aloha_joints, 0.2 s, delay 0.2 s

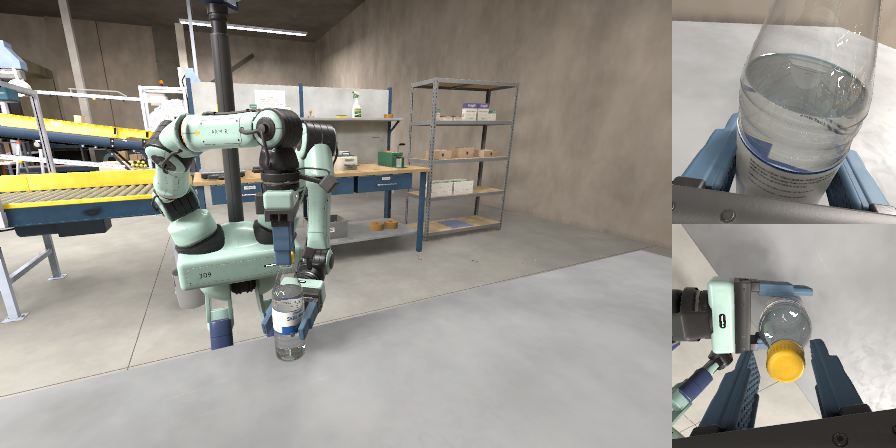R joints -16 54 34 50 -46 91 153, 483 41 1016, 0 0 -100, 93 -36 0, 45. L joints -14 49 -19 118 143 65 1, 501 28 872, 78 -58 -24, -60 -80 0, 64. Torso joints 324. Camera 1049 -81 1228, -90 36 -26, 37 93 -1
[-0.243, 0.857, -0.331, 2.058, 2.501, 1.134, 0.012, 0.69, -0.282, 0.945, 0.597, 0.878, -0.805, 1.591, 2.673, 0.48, 0.324]

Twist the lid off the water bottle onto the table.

[-0.241, 0.859, -0.331, 2.058, 2.500, 1.137, 0.012, 0.64, -0.282, 0.945, 0.597, 0.877, -0.805, 1.592, 2.673, 0.05, 0.324]
